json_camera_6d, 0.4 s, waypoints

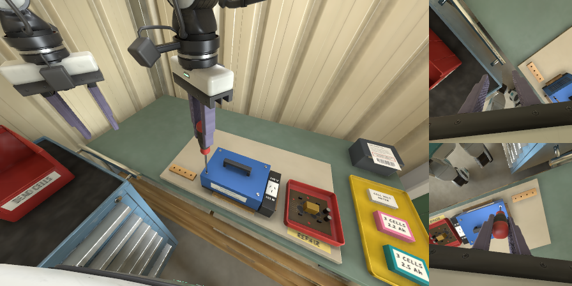R -27 -15 352, 0 70 71, -59 -57 57, 29. L -301 -38 378, 0 70 71, 82 -40 40, 53. Base. Head 8 45. Camera 497, 0 -71 -71
{"right": {"position": [-0.027, -0.015, 0.352], "rotation": [-0.804, 0.421, -0.420, -0.594, -0.571, 0.566], "gripper": 0.029}, "left": {"position": [-0.301, -0.038, 0.378], "rotation": [-0.567, -0.585, 0.580, 0.824, -0.403, 0.399], "gripper": 0.053}, "base": [0.000, 0.000, 0.000], "head": [0.138, 0.787]}

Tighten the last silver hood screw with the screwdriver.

{"right": {"position": [-0.027, -0.012, 0.355], "rotation": [-0.944, 0.238, -0.228, -0.330, -0.668, 0.667], "gripper": 0.000}, "left": {"position": [-0.300, -0.038, 0.378], "rotation": [-0.567, -0.584, 0.580, 0.824, -0.403, 0.399], "gripper": 0.054}, "base": [0.000, 0.000, 0.000], "head": [0.139, 0.787]}
